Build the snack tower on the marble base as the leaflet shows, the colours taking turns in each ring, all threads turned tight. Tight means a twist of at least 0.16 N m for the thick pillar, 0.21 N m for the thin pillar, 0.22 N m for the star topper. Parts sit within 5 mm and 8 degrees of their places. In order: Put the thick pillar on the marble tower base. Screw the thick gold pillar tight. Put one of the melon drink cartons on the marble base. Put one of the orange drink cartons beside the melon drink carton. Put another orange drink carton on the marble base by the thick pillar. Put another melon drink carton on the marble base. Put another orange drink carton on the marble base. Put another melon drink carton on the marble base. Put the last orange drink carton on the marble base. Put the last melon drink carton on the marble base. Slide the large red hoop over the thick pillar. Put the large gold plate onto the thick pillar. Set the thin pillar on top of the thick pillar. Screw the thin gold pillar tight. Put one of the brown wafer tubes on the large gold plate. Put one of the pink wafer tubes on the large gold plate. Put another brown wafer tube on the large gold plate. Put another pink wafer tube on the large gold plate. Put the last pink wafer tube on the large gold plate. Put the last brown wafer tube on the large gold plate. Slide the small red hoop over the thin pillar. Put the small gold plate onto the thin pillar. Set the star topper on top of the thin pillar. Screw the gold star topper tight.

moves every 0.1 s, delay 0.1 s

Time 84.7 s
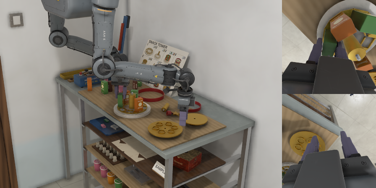C523 R548701643500600500478500403057e460630633 L471716750500600500598500482034e390628751

L498473503500499500500
L494472507
L486481519500498500500
L477492532500496500500
L469499543500495501500e486498497
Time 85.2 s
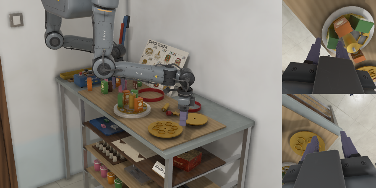C523 R549701643500600500478500403057e460630633 L468704754501600500599499484040e385629743

L465502548500494501500e487498501
L464502550500494500500e489498502
L463502550500494500500e491498504
L463503550500494500500e493498509
L464502550500494500500e494497513
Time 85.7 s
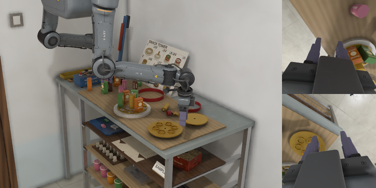C523 R548701643500600500478500403057e460630633 L447705783500600500600500496040e378628742

L464502551500494501500e495496517
L464502550500494501500e495495521
L464502550500494500500e494494524
L465501548501494500500e493493525
L471501540501494500500e494492523
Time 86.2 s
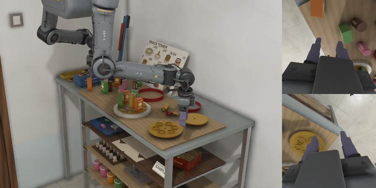C523 R548701643500600500478500403057e460630633 L427706811500600499600500508040e376625753

L477501532500496500500
L484501522500498500500
L490500514500498500500
L495500507
L498500503
